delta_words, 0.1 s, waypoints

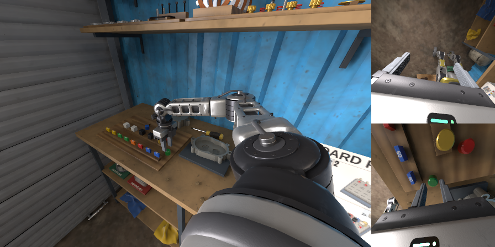R -90 447 506, 0 100 0, 53 0 85, 33. L -413 153 -186, 0 100 0, 53 0 85, 110. Base. Head -58 32. Camera 507, 0 53 85, 100 0 0

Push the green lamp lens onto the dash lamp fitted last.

R down 2 tipaway 0 L right 0 B501500500 E501500
